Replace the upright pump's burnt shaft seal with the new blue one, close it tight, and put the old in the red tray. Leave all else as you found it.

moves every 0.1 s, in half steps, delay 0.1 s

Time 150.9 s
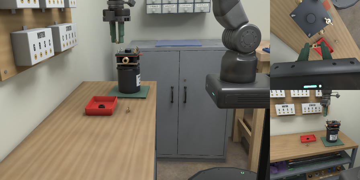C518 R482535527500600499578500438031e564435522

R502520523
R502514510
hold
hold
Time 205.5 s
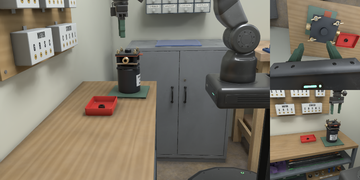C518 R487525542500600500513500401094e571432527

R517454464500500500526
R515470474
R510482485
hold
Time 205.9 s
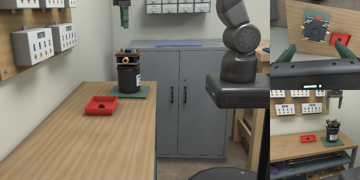C518 R489519537500600500513500401110e576430526

hold
hold
hold
hold
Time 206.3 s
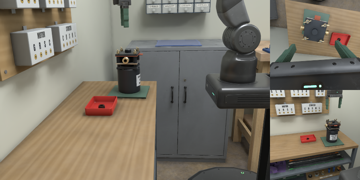C518 R489519537500600500513500401110e576430526

hold
hold
hold
hold
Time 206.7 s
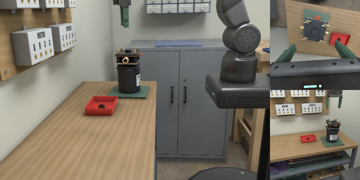C518 R489519537500600500513500401110e576430526

hold
hold
hold
hold
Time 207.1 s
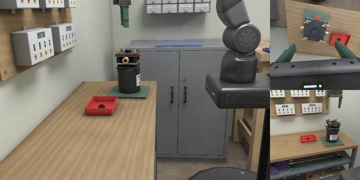C518 R489519537500600500513500401110e576430526

done
